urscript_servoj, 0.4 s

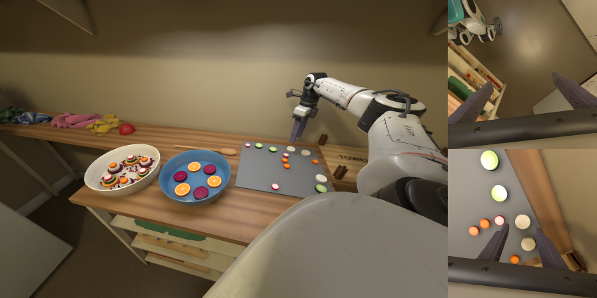R joints 101 83 -101 48 -89 91 -36, 341 -736 940, 0 0 -100, 1 -100 0, 57. L joints 14 136 3 93 137 -104 5, 304 447 1235, 0 0 -100, 0 100 0, 128. Torso joints 363. Base. Head -43 38. Camera 133 -59 1345, 58 -54 -61, -68 -73 0
servoj([1.7561, 1.4484, -1.7576, 0.8346, -1.5501, 1.5828, -0.6240]) # right
rq_move(142) # right
servoj([0.2421, 2.3730, 0.0513, 1.6259, 2.3926, -1.8070, 0.0786]) # left
rq_move(0) # left
set_torso([0.363])
set_base([0.000, 0.000, 0.0000])
set_head([-0.7516, 0.6599])

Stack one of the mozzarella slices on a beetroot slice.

servoj([1.7219, 1.4421, -1.7660, 0.8253, -1.5236, 1.5501, -0.6275]) # right
servoj([0.2408, 2.3739, 0.0523, 1.6255, 2.3933, -1.8068, 0.0791]) # left
set_base([0.000, 0.000, 0.0002])
set_head([-0.7499, 0.6598])
